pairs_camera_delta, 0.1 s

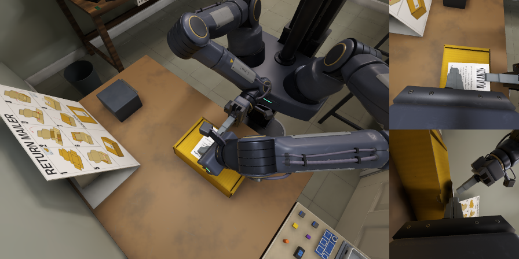R 84 9 617, -64 71 -29, -7 -42 -90, 0. L 24 65 570, -42 6 90, 64 -69 35, 0. Base. Camera 643, -2 -47 -88

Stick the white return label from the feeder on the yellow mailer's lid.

R: position x=+0 y=+0 z=+0 grip=+1 | L: position x=+0 y=+2 z=+3 grip=+1 | base forward=+0 left=+0 turn_left=+0.0
